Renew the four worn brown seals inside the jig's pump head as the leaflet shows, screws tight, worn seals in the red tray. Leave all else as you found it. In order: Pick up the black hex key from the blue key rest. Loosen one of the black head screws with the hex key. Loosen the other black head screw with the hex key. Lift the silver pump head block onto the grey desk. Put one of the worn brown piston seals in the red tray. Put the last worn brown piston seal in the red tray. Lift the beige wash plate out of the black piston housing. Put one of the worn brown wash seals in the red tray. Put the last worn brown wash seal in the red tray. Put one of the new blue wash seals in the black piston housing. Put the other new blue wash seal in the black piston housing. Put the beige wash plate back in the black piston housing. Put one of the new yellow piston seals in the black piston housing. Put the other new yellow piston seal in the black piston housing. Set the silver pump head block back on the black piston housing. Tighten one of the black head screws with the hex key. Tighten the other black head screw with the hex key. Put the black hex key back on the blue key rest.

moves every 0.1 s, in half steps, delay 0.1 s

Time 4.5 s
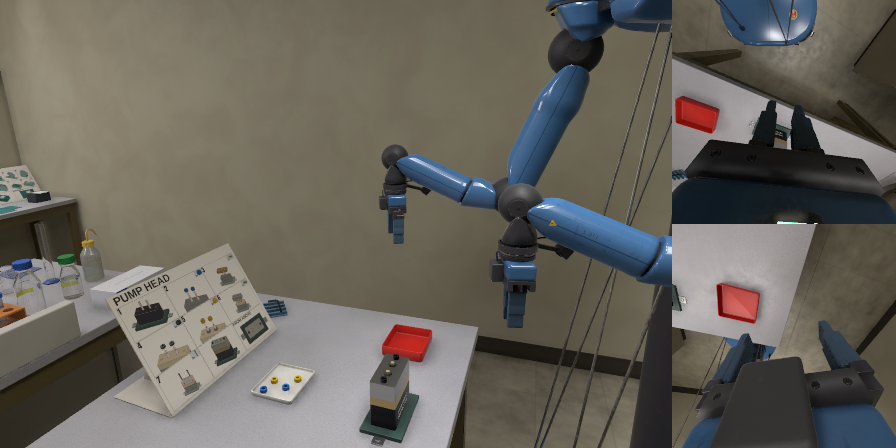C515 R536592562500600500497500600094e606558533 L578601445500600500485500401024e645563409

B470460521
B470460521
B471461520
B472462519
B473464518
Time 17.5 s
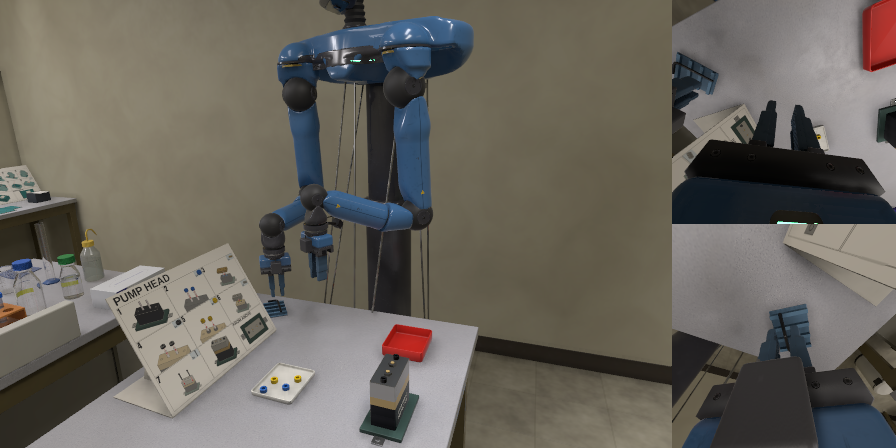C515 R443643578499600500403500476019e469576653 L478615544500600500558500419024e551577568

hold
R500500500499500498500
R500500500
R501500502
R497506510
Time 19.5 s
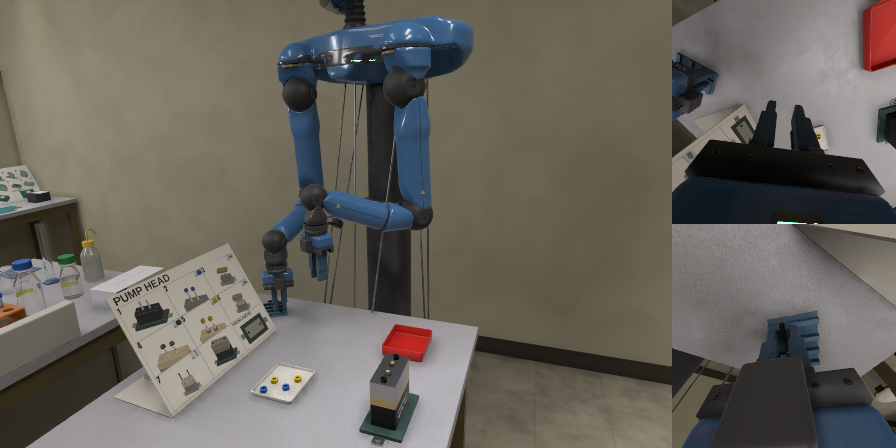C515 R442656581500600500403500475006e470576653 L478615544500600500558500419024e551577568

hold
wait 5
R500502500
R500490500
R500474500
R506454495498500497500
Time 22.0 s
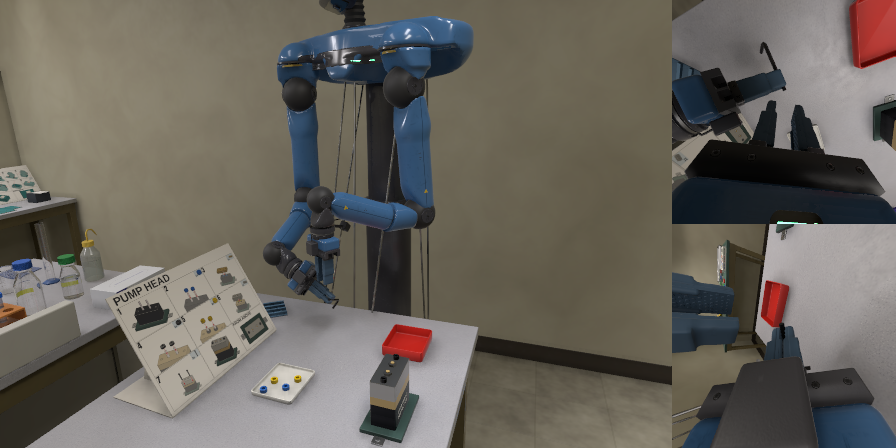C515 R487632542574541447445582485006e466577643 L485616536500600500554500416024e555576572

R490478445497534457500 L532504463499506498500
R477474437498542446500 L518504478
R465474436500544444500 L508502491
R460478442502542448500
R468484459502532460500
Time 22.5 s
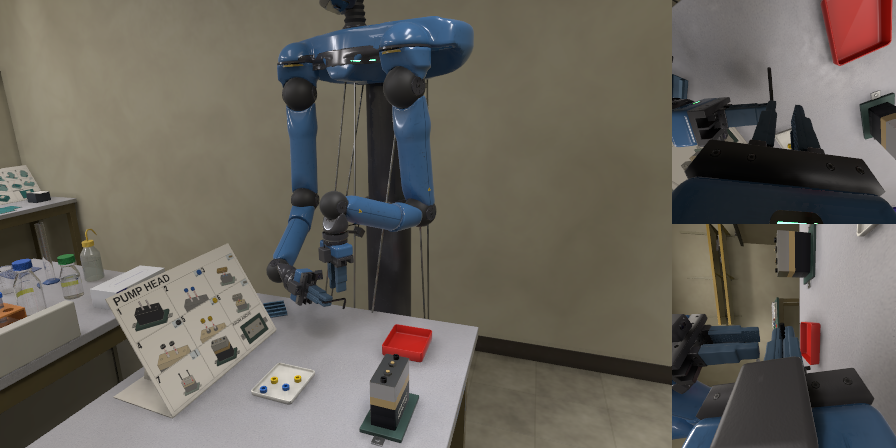C515 R482625525562508422484599497006e464577635 L491617529500600500551500414024e555576574

R479490476502520476500
R490494490501510489500
R498498497
hold
hold
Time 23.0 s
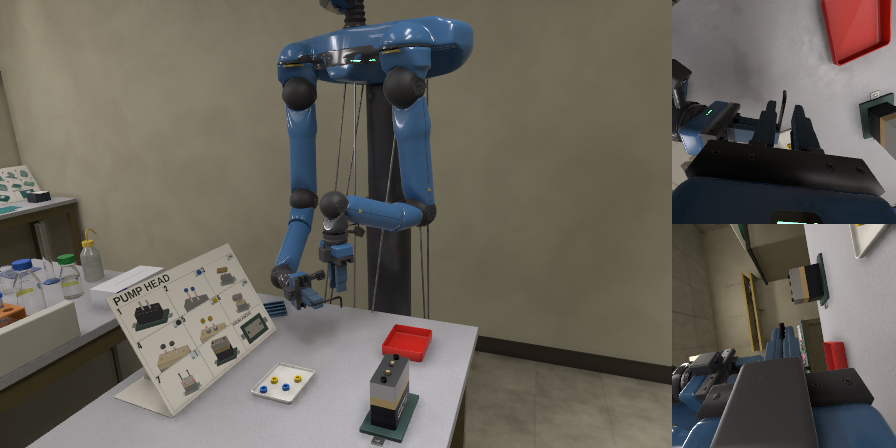C515 R478624520551500414500600500006e463577634 L491617529500600500551500414024e555576574

hold
hold
R501498502
hold
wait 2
L502510499
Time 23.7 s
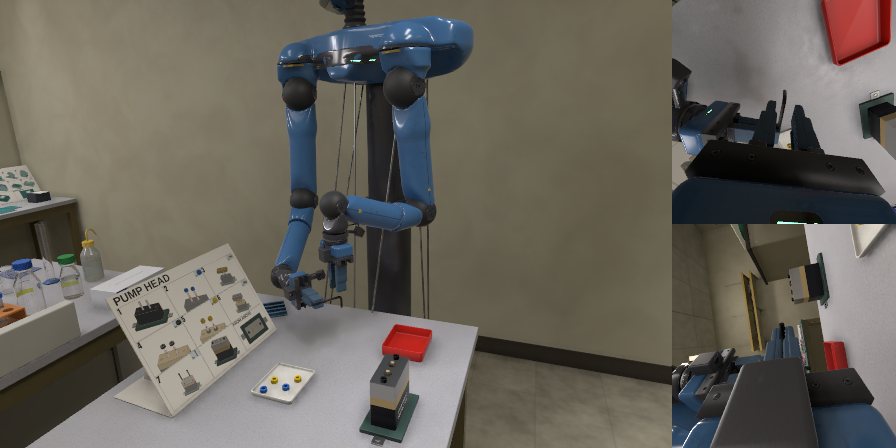C515 R478623521552500414500600500006e463577634 L491617529500600500551500414024e555576574

L502524499
L500536500
L500542500
L500534500
L500522500
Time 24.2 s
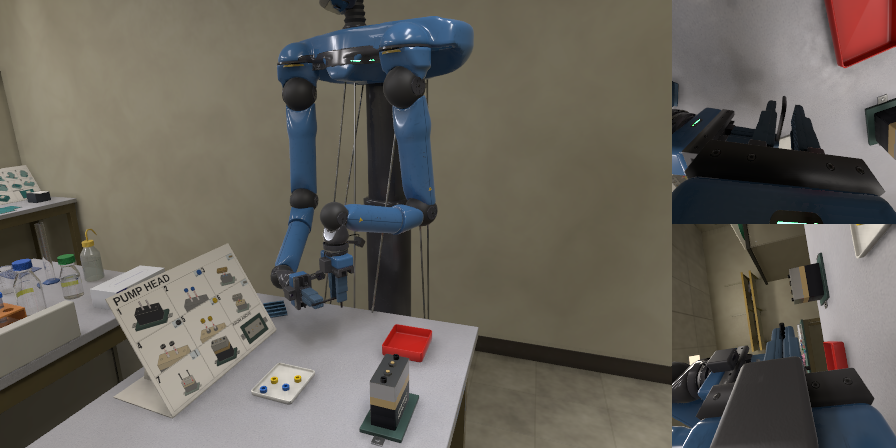C515 R478623521552500414500600500006e463577634 L492626529501600500552500414024e556575575

L500512500
L500504500
hold
L500498500500500503476
hold
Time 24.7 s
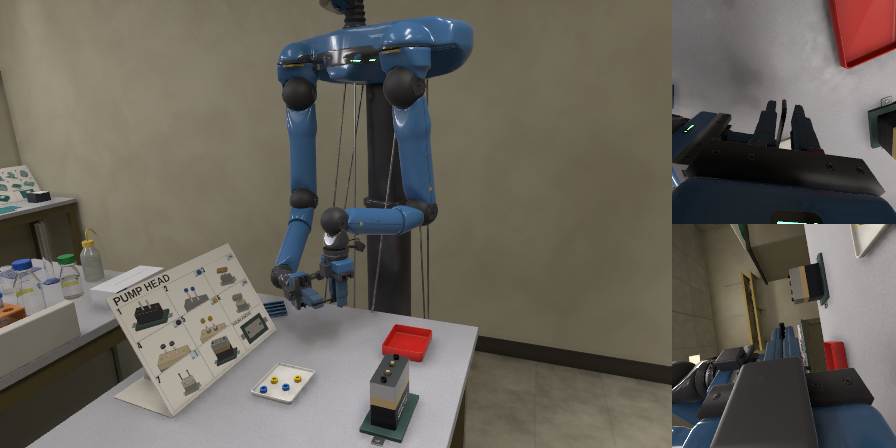C515 R478623521552500414500600500006e463577634 L491628529500600500552500414024e557575575

L500500500500500500500
hold
hold
hold
hold
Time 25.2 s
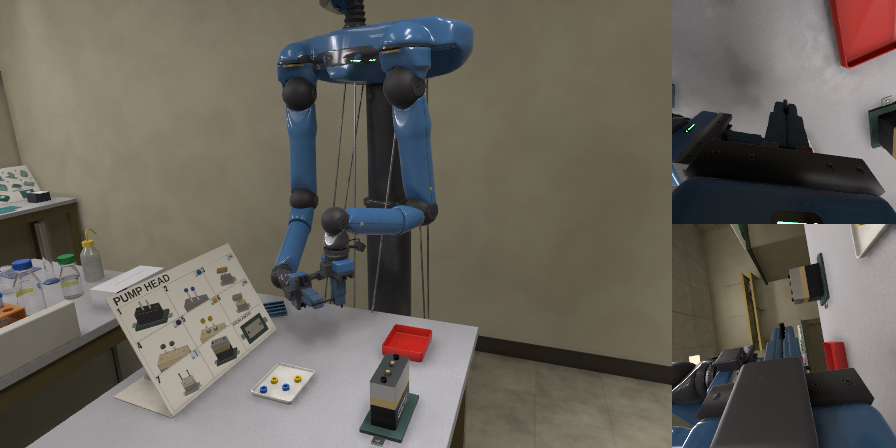C515 R478623520551500414500600500006e463577634 L491628529500600500551500414006e557575575

hold
hold
hold
R501500502500500500518
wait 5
R496498505
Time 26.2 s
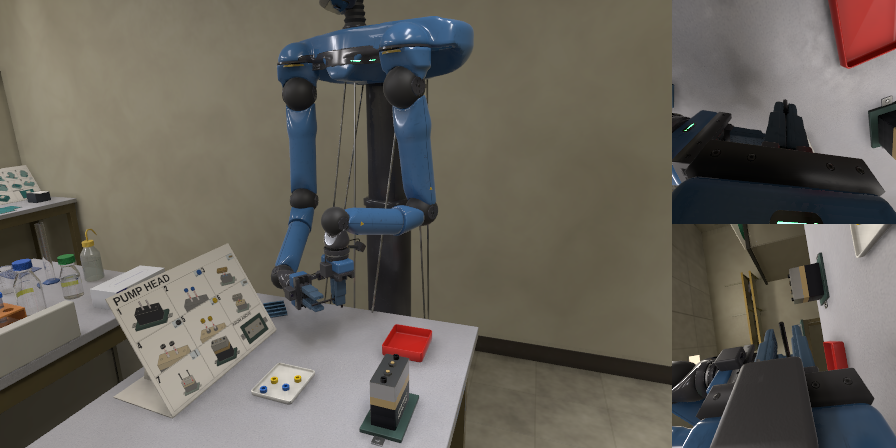C515 R479623521551500414500600500024e463577634 L491628529500600500552500414006e557575575

R491498515
R485500532500498503500 L502498496
R479500554499494506500 L507498487
R488500563498486514504 L517498469498514501500
R509502557496478528500 L526494449496534505500
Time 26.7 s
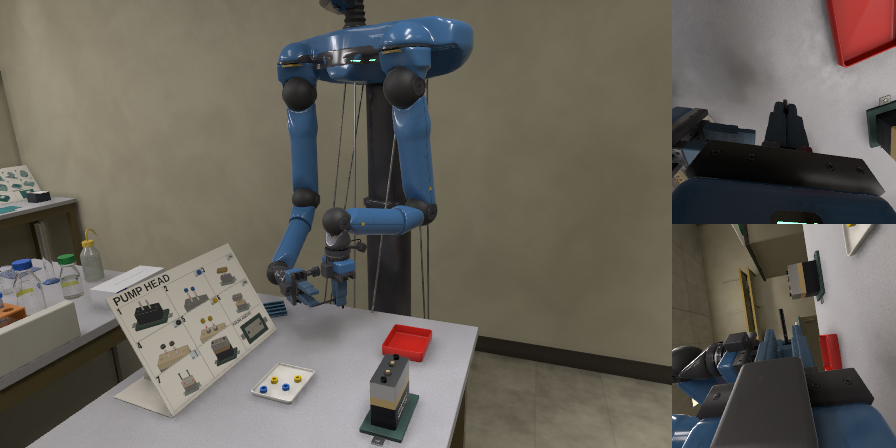C515 R475623531556503417494600499024e466577642 L493628525499600500548500412006e556575576

R520502542497474532500 L533492431493554508500
R522502528498476527500 L536490419492568509500
R523504523497476525500 L538488415493576511500
R522506528499472534500 L538488415491578512500
R520506535501468540500 L538488415491580512500
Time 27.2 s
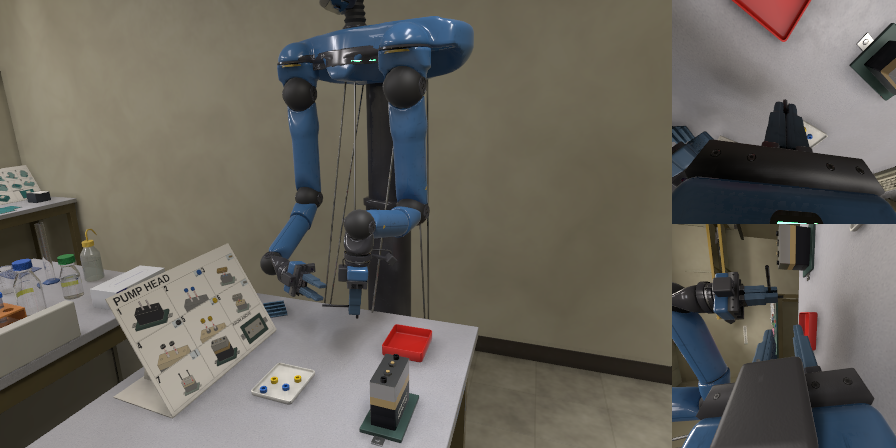C515 R480625541571520433466594492028e467577646 L503625504488599498487496401006e548576576

R514506537502468539500 L541486415490582510500
R507506535504472538500 L544486413489584511500
R499506534505476536500 L544486407490588513500
R491506535505476536500 L545486404490592513500
R479506539509474541500 L544486410491586512500
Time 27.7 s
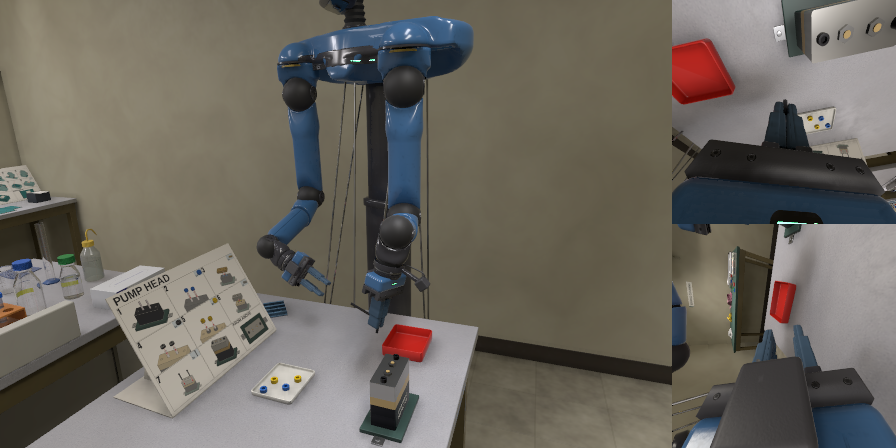C515 R481626551574549453438577482028e469577649 L515621480476597504420483442006e541577555

R466508547512472549500 L540488424493574511500
R458508548512476549500 L530490444493556508500
R462506539511482537500 L519492465494538505500
R460504536511486534500 L509494483497522502500
R447506539514488537500 L502496493
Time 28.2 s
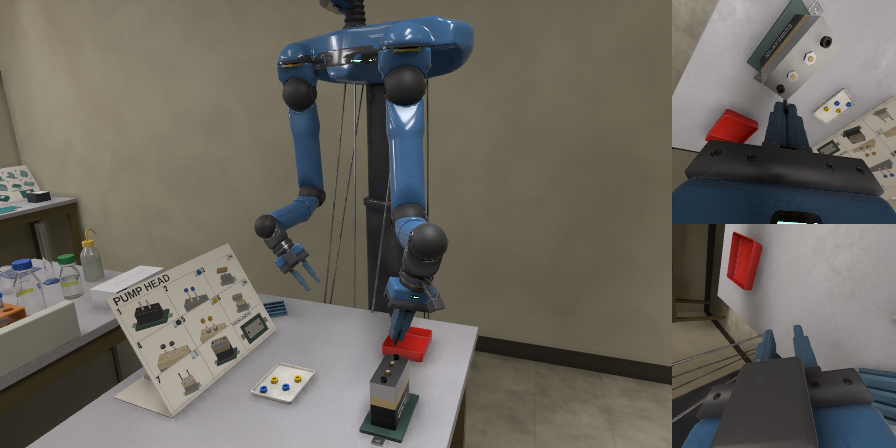C515 R470628562555579473417549474028e470576651 L523619466473596512404475486006e541573538

R430506547518490546500
R410506557523490556500
R403504560526492556500
R409502556524496550500
R429500542518496539500
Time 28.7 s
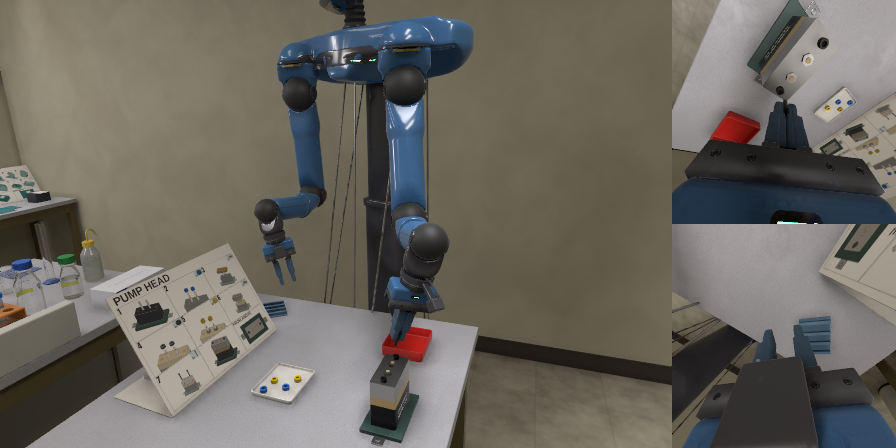C515 R449629575518598492405515473028e470576653 L523619466473596512404475486006e541573538

R455500527512498526500
R475500514507500515500
R491500505503500508500
hold
hold
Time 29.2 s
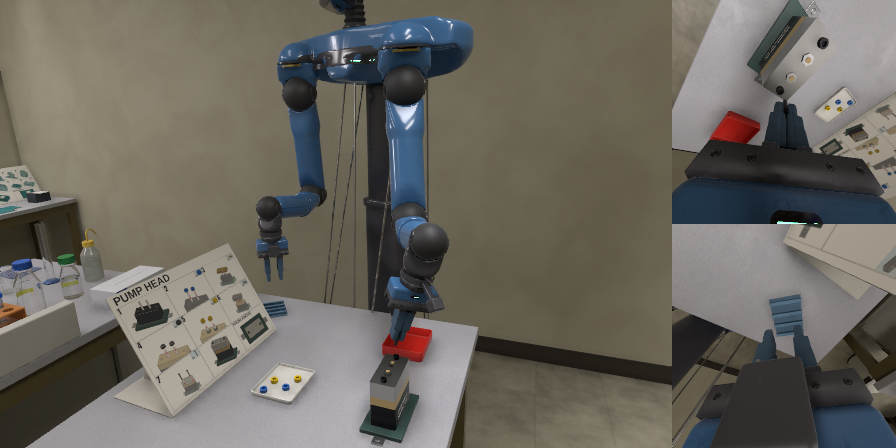C515 R440629580500600500404500473028e471576654 L523619466473596512404475486006e541573538

R500500500
hold
hold
R500502500
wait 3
L500510500
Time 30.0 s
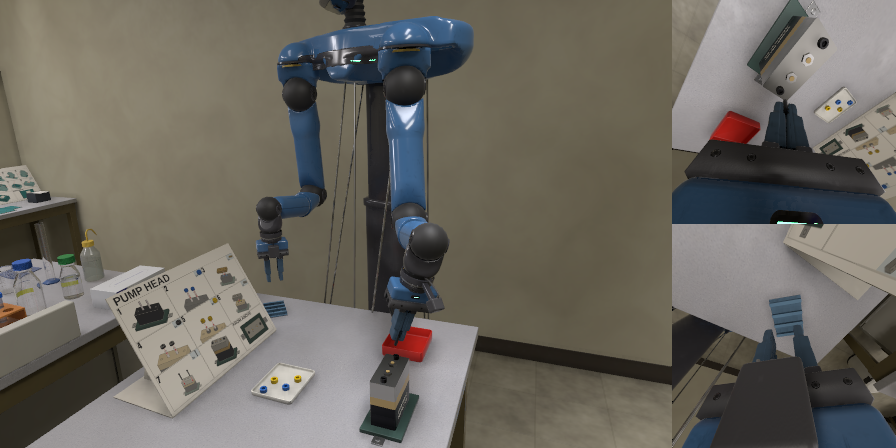C515 R440629580500600500404500473028e471576654 L523619466473596512404475486006e541573538

L501520502
L501524502500502500500
L501522502
L500514500
L500508500
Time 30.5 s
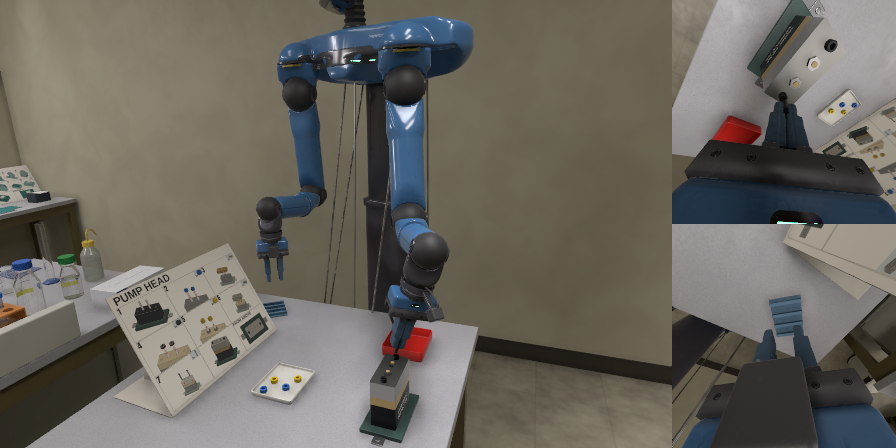C515 R440629580500600500404500473028e471576654 L523625466473596512404475487006e541573539

L500506500
L500504500
L500502500
L502502499
L502502499496500495500
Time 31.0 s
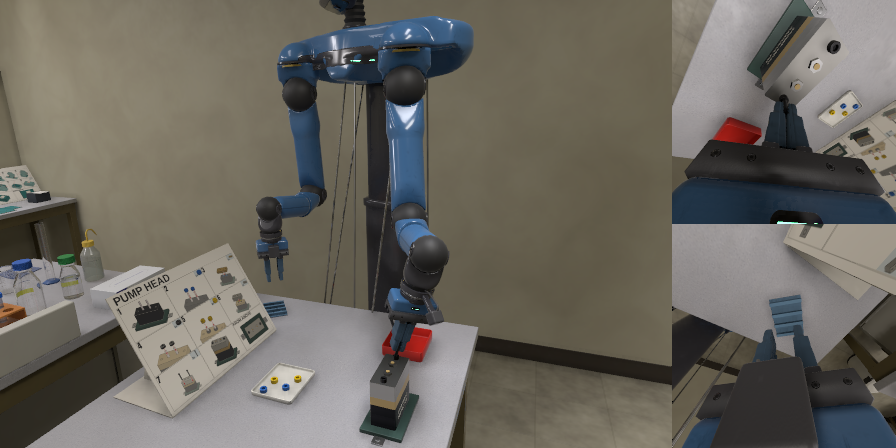C515 R440629580500600500404500473028e471576654 L523626466473596512404475487006e541573539

L501500502494500489500
L500502500490500480500
L497502500488500474500
L497504500488500471500
L497504500489500473500
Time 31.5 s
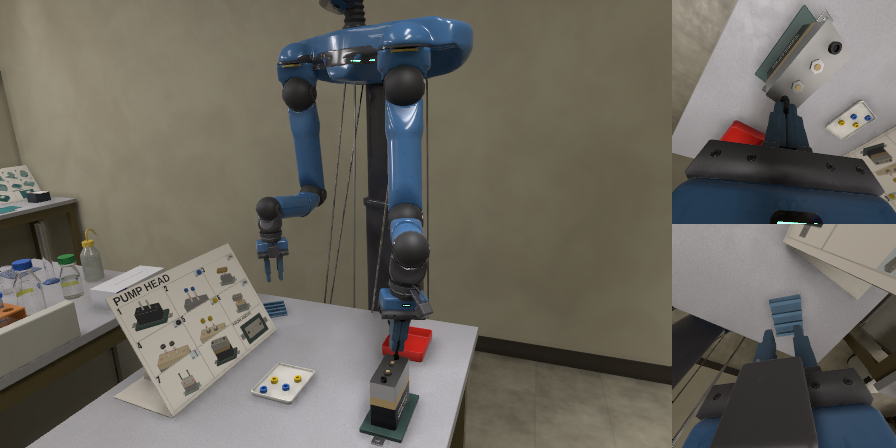C515 R440629580500600500404500473028e471576654 L522626466493600503401493489006e539574543

L498502501492500483500
L500500500
hold
hold
L497500500500452500500
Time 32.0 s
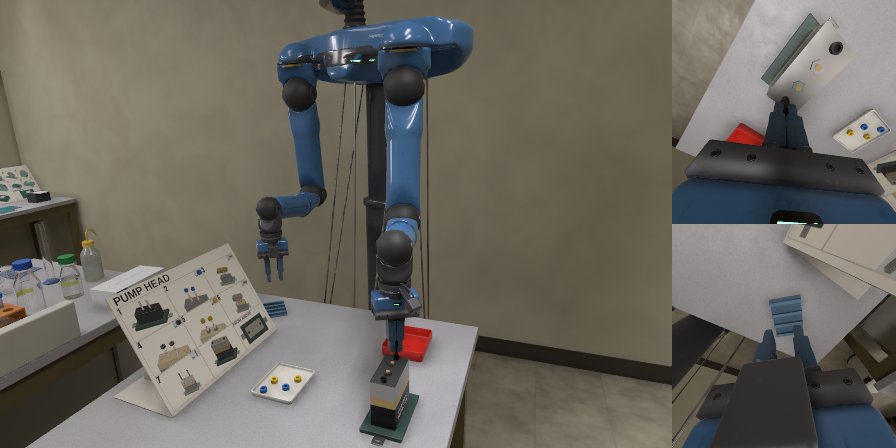C515 R440629580500600500404500473028e471576654 L522627466500600500401500489006e538575544

L493500498500410500500
L496500498500434500500
L499500498500478500500
L500500500500496500500
hold
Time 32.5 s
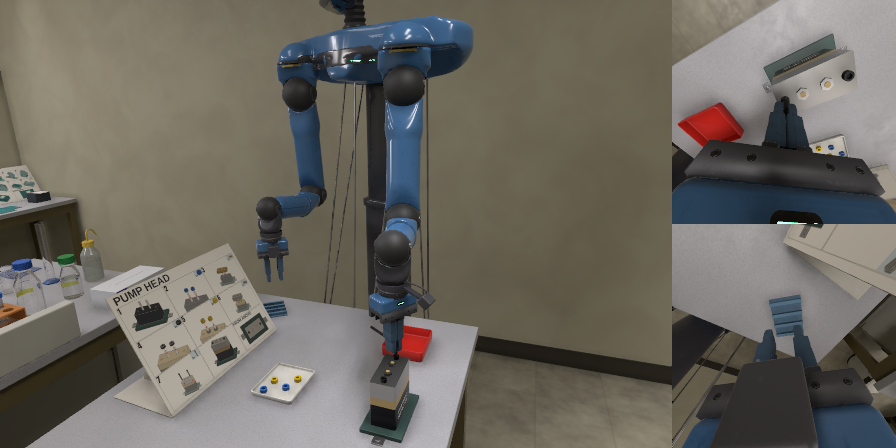C515 R440629580500600500404500473028e471576654 L521627466500600500415500447006e538574544

hold
L499500498500456500500
L496500495500410500500
L497500492500394500500
L497500492500392500500
L499500493500392500500
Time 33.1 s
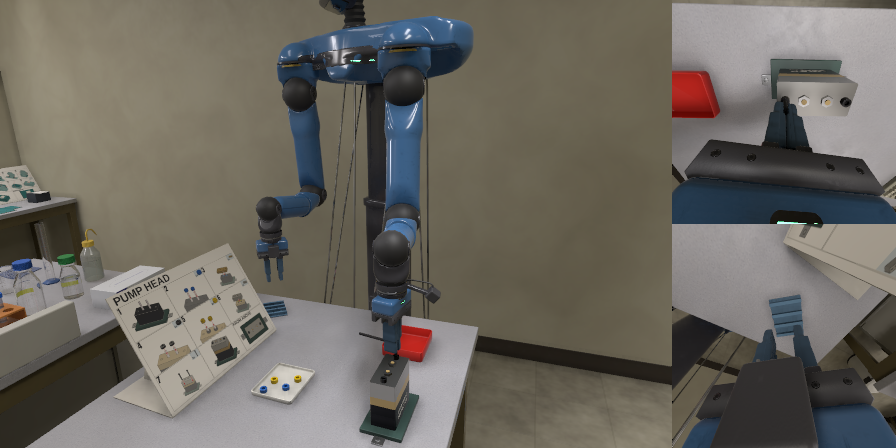C515 R440629580500600500404500473028e471576654 L520627465500600500463500407006e537574543

L501500492500392500500
L504500492500392500500
L504500492500392500500
L505500494500392500500
L506500495499392498500
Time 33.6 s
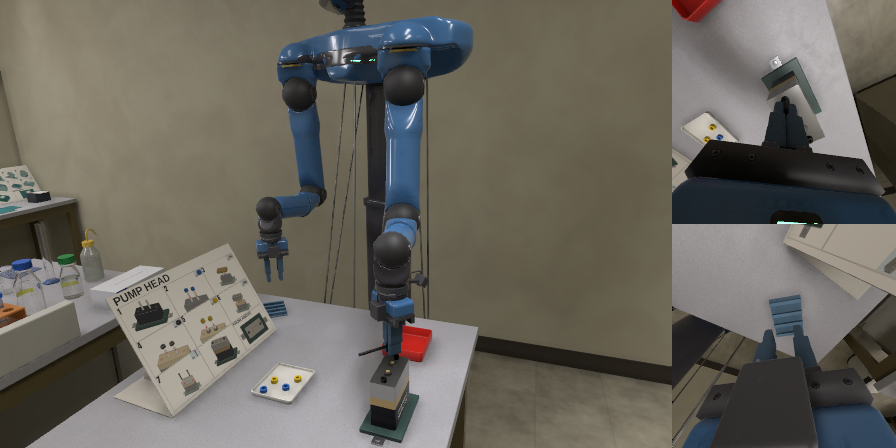C515 R440629580500600500404500473028e471576654 L521626463499600500561500421006e537574541

L508500497502392499500
L509500498500392500500
L510500500500392500500
L508500501500392500500
L510500503502392499500
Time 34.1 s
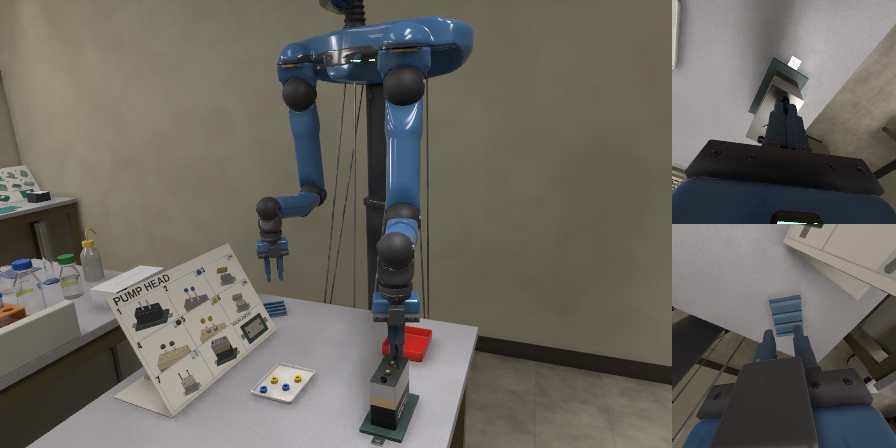C515 R440629580500600500404500473028e471576654 L523626462499600500599501511006e538574540

L508500504502392499500
L506500505500392500500
L506500508499392498500
L503500508500392500500
L503500508500392500500
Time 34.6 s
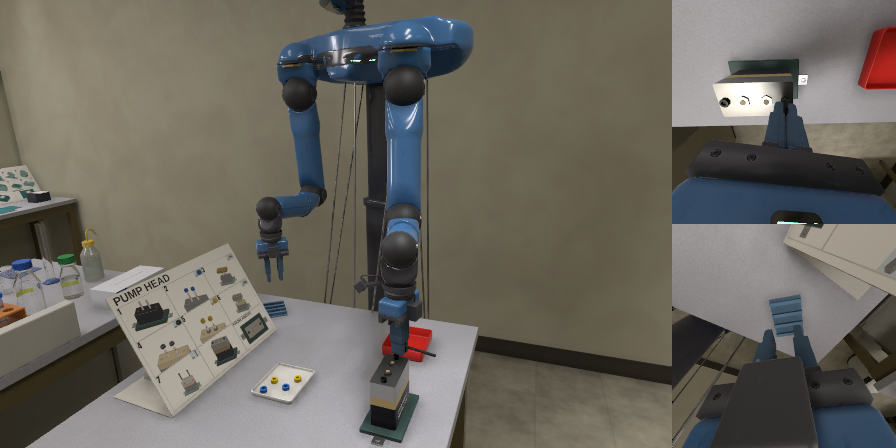C515 R440629580500600500404500473028e471576654 L524626463500600500541500591006e538574542

L502500509500392500500
L499500508502392499500
L498500507502392499500
L496500508500392500500
L495500506500392500500
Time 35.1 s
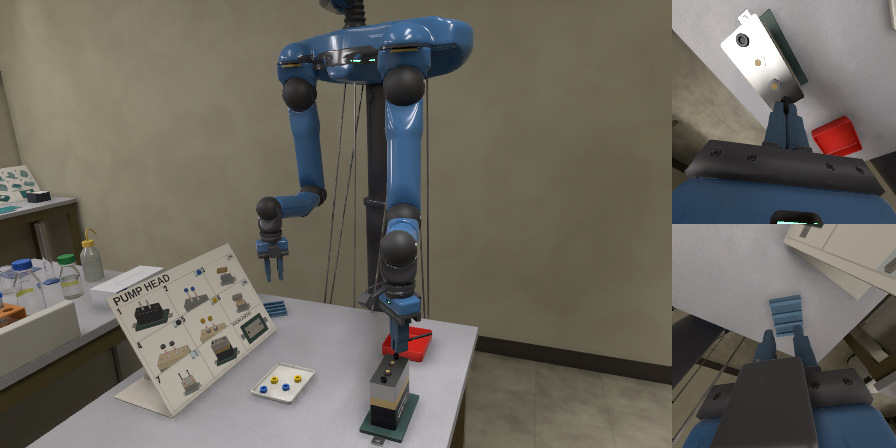C515 R440629580500600500404500473028e471576654 L524626465500600500443500582006e538574544

L494498505500400500500
L497492502500438500500
L500484500500488500500
L503486498500546500500
L505494496500592500500
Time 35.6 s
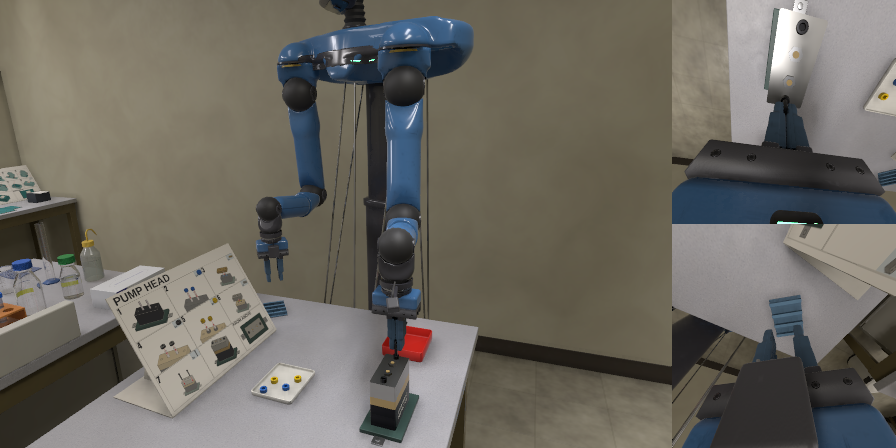C515 R440629580500600500404500473028e471576654 L523624466500600500410500544006e538574544

L506498495500612500500
L505500494500614500500
L504500492501614502500
L501500492500616500500
L498498491500616500500
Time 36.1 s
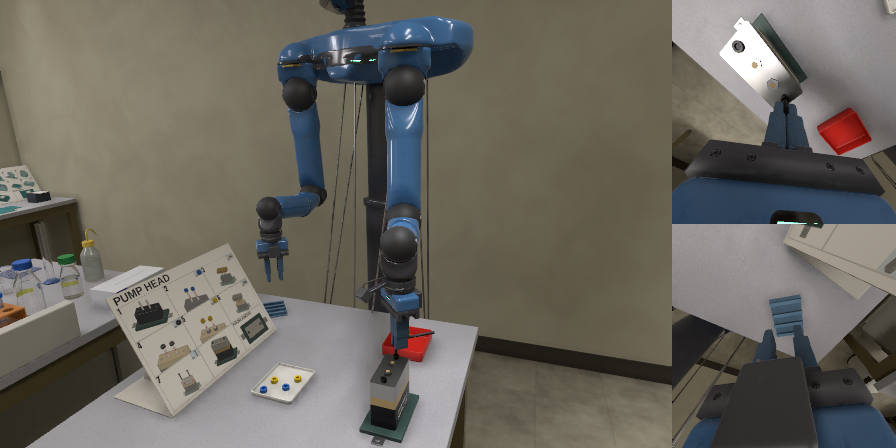C515 R440629580500600500404500473028e471576654 L525624464500600500494500600006e538574542

L497498492500616500500
L497500492500616500500
L495500494500616500500
L492498496500614500500
L490498497500616500500
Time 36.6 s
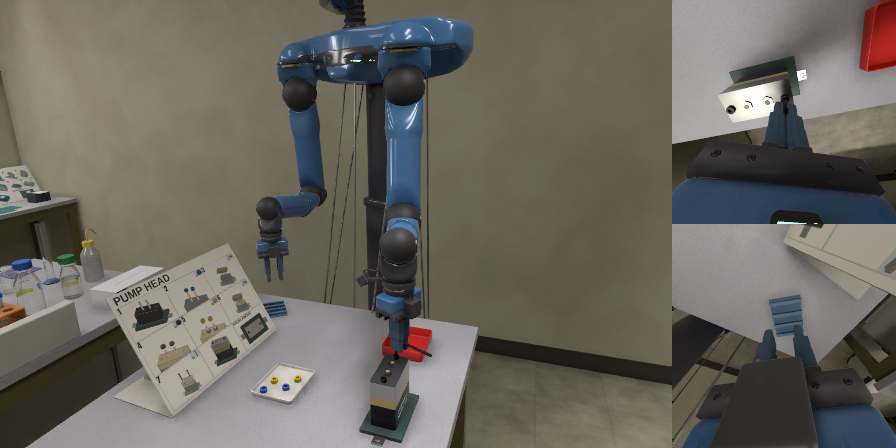C515 R440629580500600500404500473028e471576654 L524624462500600500580500559006e538574541

L492500499500616500500
L493500501500614500500
L492498503500616500500
L494498505500616500500
L495500506496616505500
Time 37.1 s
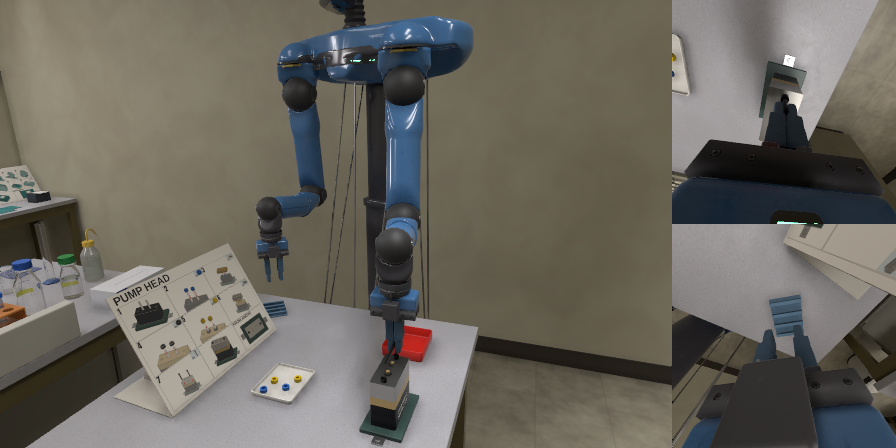C515 R440629580500600500404500473028e471576654 L521624462500600500584500446006e537574540

L495500506493616511500
L499498508494616512500
L502498509497616512500
L503500508501614514500
L502502506504614515500
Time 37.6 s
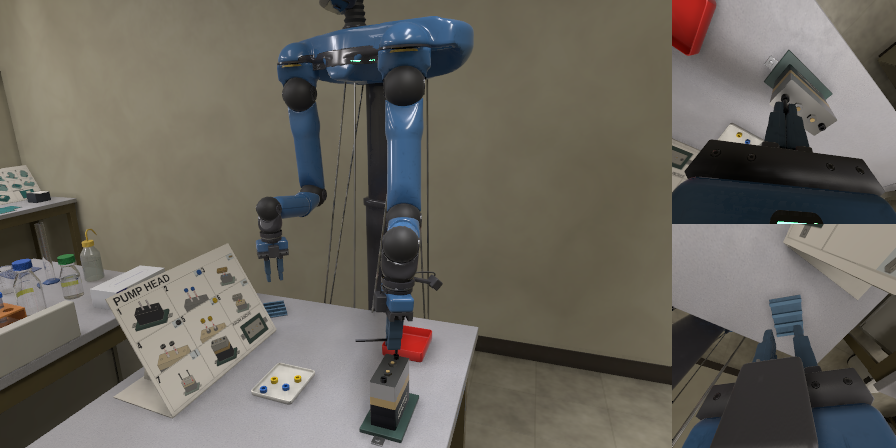C515 R440629580500600500404500473028e471576654 L521624464489599501489500401006e539574541

L504502505507616512500
L505500504507608509500
L504502502504568505500
L501506502496524498500
L498508504479504486500
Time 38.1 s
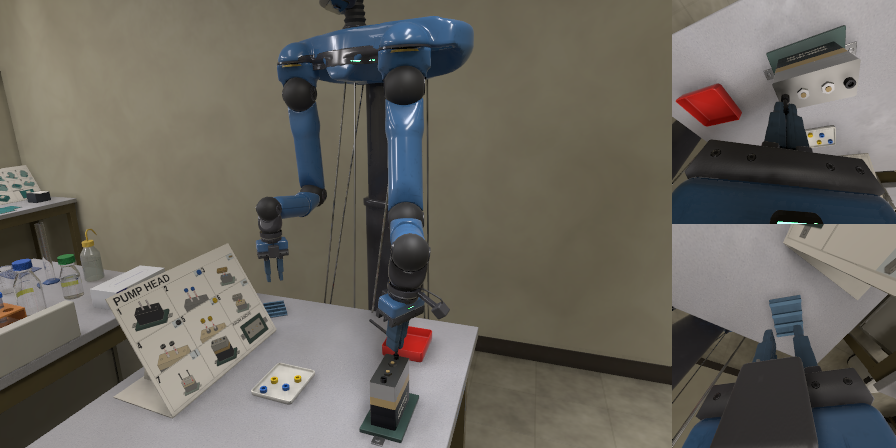C515 R440629580500600500404500473028e471576654 L522625465489598516418500442006e538572535

L498510504467500477500
L500510503478498484500
L500504500494498495500
hold
L500500500500500500500
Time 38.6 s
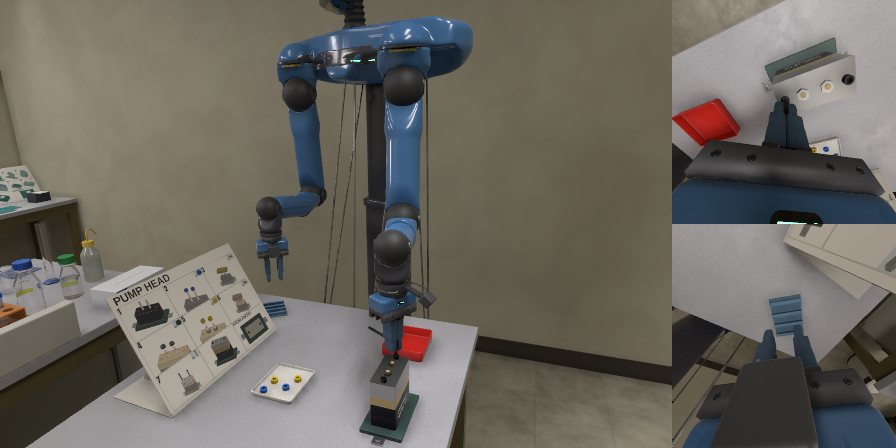C515 R440629580500600500404500473028e471576654 L521627466500600500418500442006e538574544

hold
L500498500500492500500
L498498497500452500500
L496500495500408500500
L497500492500388500500
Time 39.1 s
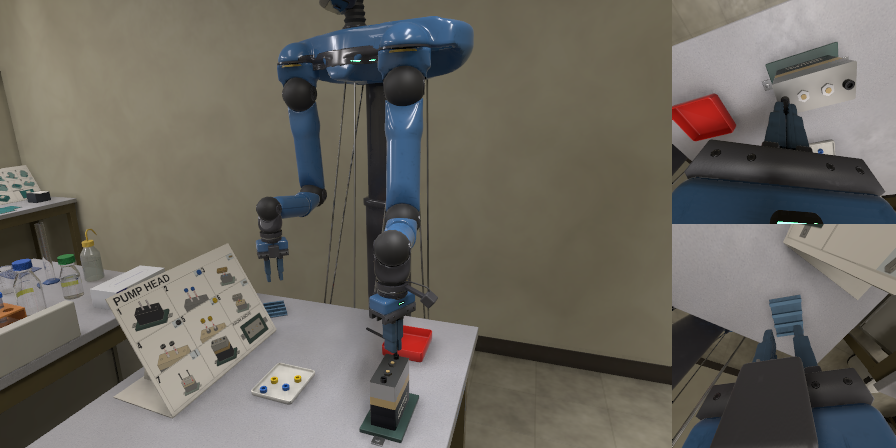C515 R440629580500600500404500473028e471576654 L521626465500600500436500423006e537574543

L498500491500384500500
L500500490499384498500
L501500492499384498500
L504500492500384500500
L505500494500384500500
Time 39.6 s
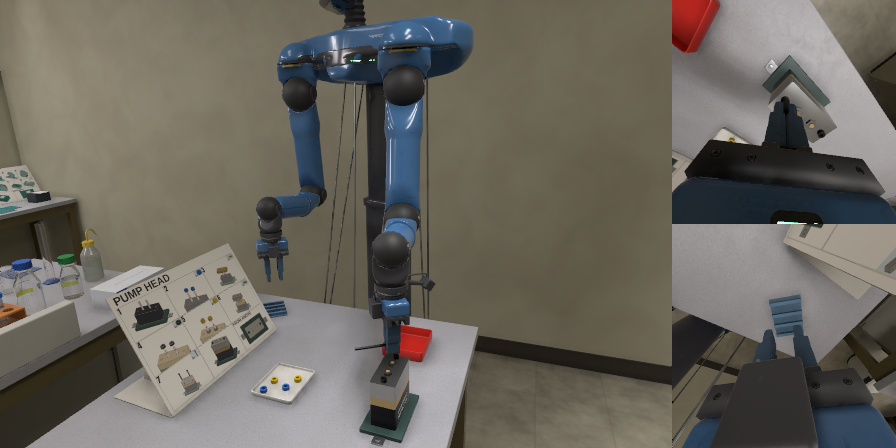C515 R440629580500600500404500473028e471576654 L520626463500600500539500408006e537574541

L508500494499386498500
L509500495499384498500
L508500497500384500500
L509500498500384500500
L508500501500384500500
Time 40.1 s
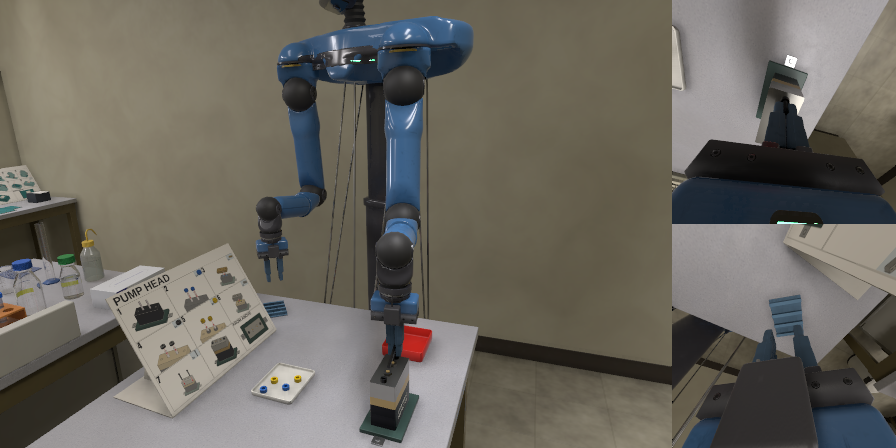C515 R440629580500600500404500473028e471576654 L522626462500600500600500493006e537573540

L510500503499386498500
L508500504499386498500
L508500507500384500500
L506500508500384500500
L503500508500384500500
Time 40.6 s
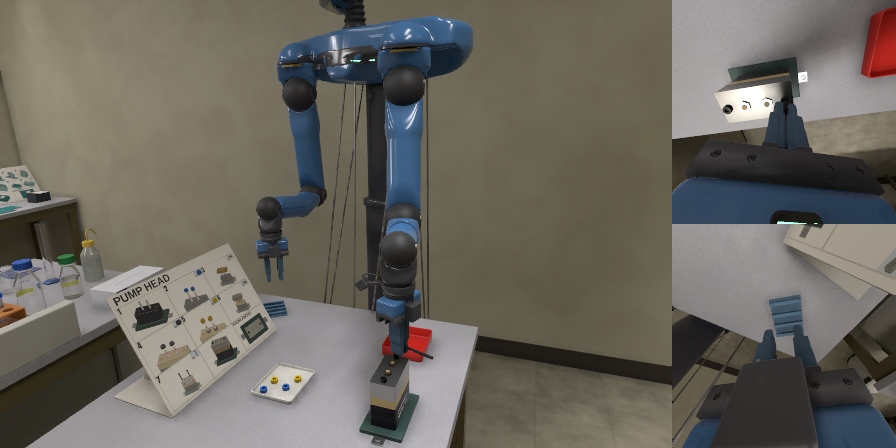C515 R440629580500600500404500473028e471576654 L524626463500600500552500586006e538574542

L502500509500384500500
L499498508500384500500
L499500508500384500500
L496500508500384500500
L495500506500384500500
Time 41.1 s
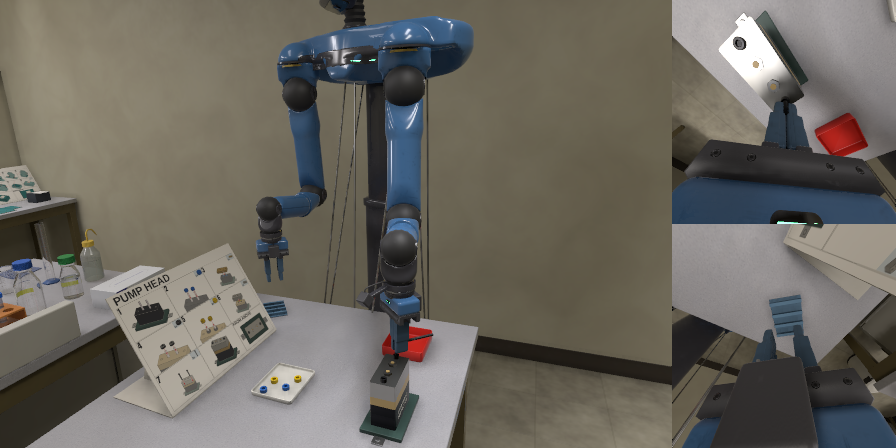C515 R440629580500600500404500473028e471576654 L524626465500600500447500585006e538575544

L494498505501392502500
L497490502501434502500
L500484500500486500500
L503486498500546500500
L505494496500592500500
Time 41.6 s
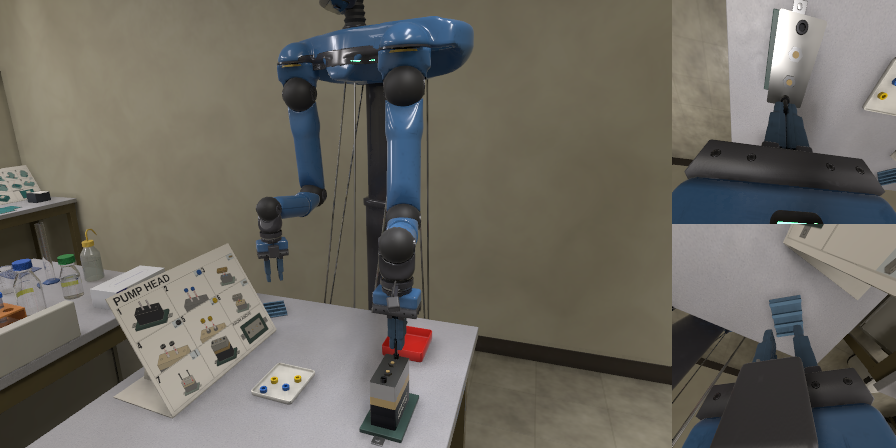C515 R440629580500600500404500473028e471576654 L523624466500600500410500544006e538574544

L506500495500612500500
L505500494500614500500
L504500492500614500500
L501500492500616500500
L498498491500616500500
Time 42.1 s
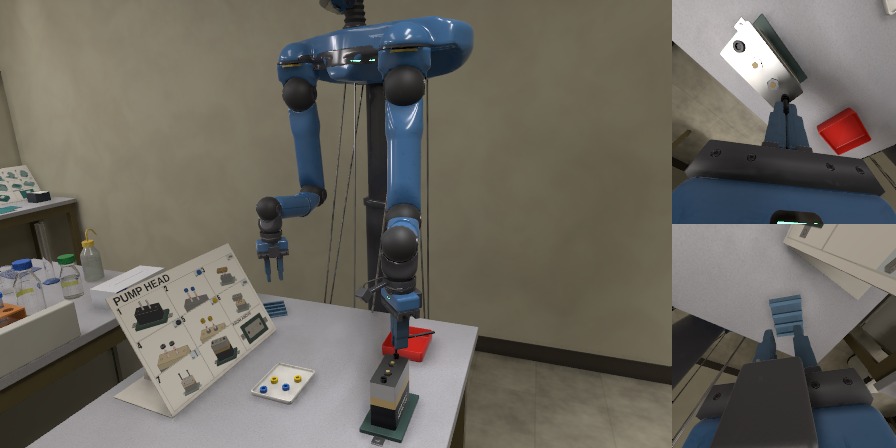C515 R440629580500600500404500473028e471576654 L525624464500600500483500599006e538574543

L497498492500616500500
L495500494500616500500
L495500494500616500500
L494498495500614500500
L492498496500616500500
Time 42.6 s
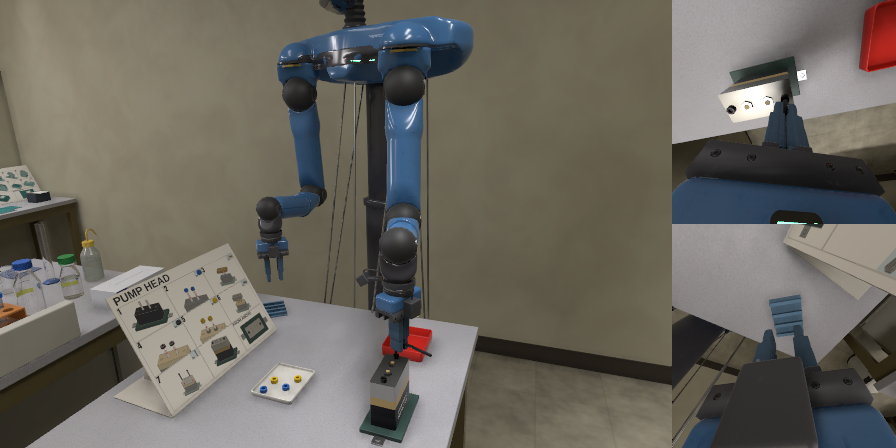C515 R440629580500600500404500473028e471576654 L524624462500600500586500550006e538574540

L492500499500616500500
L491500502500616500500
L492498503500616500500
L494498505498616501500
L495500506496614505500
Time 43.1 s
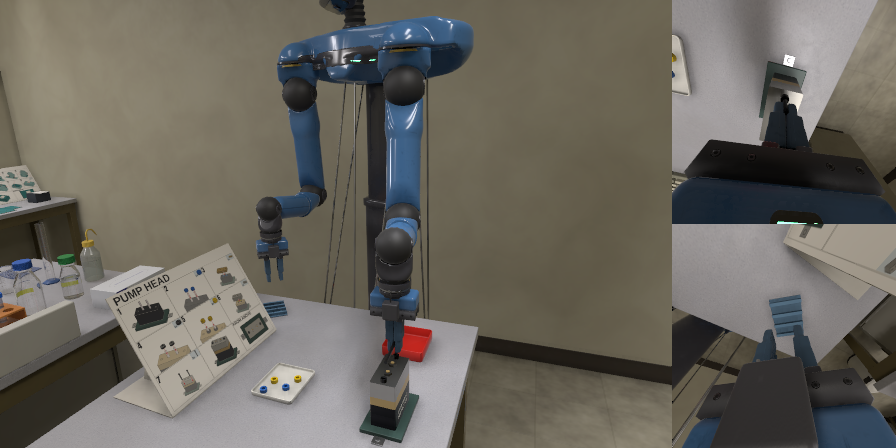C515 R440629580500600500404500473028e471576654 L521624462500600500584500445006e537574541

L495500506495614509500
L498498507494616512500
L500498510497616512500
L502500509501616514500
L502500506504616515500
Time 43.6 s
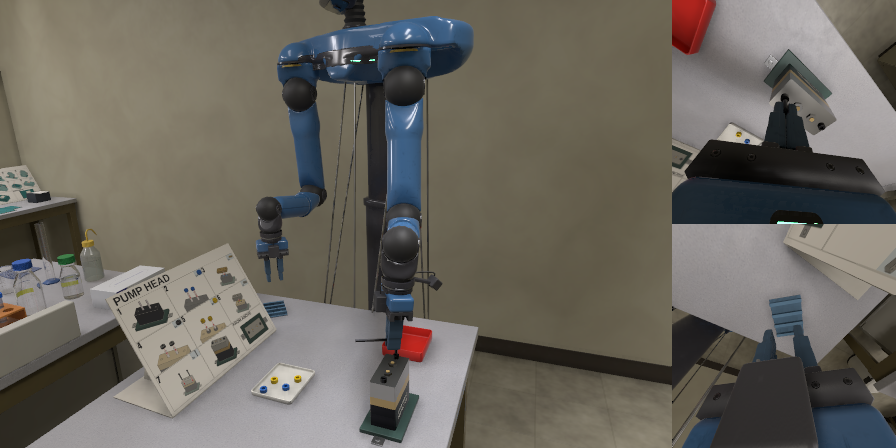C515 R440629580500600500404500473028e471576654 L521624464490599501489500401006e539574541

L505502504507616512500
L505502504507606509500
L504504502504566505500
L501506502496524498500
L500508503479504486500
